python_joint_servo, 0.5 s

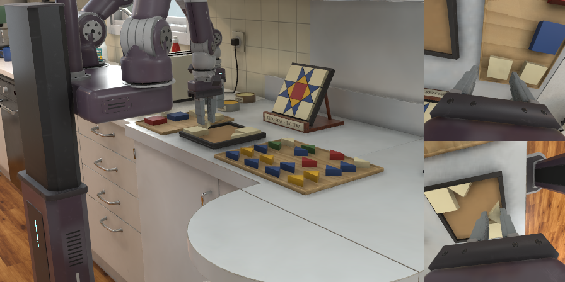R joints -32 26 33 104 -1 17 -56, 344 -9 77, 0 -1 -100, -100 1 0, 27. L joints 2 48 16 82 2 33 -5, 517 201 70, 1 -2 -100, 3 100 -2, 70. Torso joints 845. Base. Camera -617 -1461 499, 54 80 -27, 82 -57 -4
right.servo_j([-0.566, 0.458, 0.584, 1.811, -0.012, 0.294, -0.978])
right.gripper.move(0.027)
left.servo_j([0.032, 0.838, 0.285, 1.438, 0.028, 0.574, -0.089])
left.gripper.move(0.070)
torso.move(0.845)
base.move(0.000, 0.000, 0.000)

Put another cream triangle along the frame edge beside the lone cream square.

right.servo_j([-0.616, 0.504, 0.586, 1.770, 0.011, 0.284, -0.950])
right.gripper.move(0.023)
left.servo_j([0.061, 0.877, 0.284, 1.405, 0.011, 0.567, -0.112])
